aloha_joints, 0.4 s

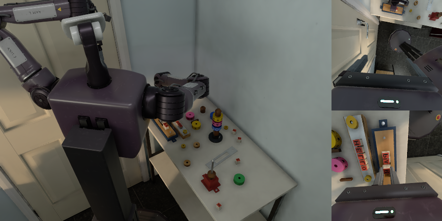R joints 65 17 -96 65 -67 -16 96, 499 -82 66, 0 0 -100, -65 76 0, 17. L joints -9 146 58 122 -76 64 122, 323 140 584, 0 0 -100, -70 -71 0, 110. Torso joints 904. Base. Camera -614 -384 1227, 70 18 -69, 20 -98 -5
[-0.152, 2.552, 1.018, 2.130, -1.321, 1.125, 2.135, 1.00, 1.135, 0.297, -1.677, 1.136, -1.175, -0.282, 1.667, 0.15, 0.904, 0.000, 0.000, 0.000]

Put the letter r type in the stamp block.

[-0.152, 2.552, 1.018, 2.130, -1.321, 1.125, 2.135, 1.00, 1.118, 0.283, -1.685, 1.102, -1.151, -0.281, 1.646, 0.00, 0.904, 0.000, 0.000, 0.000]
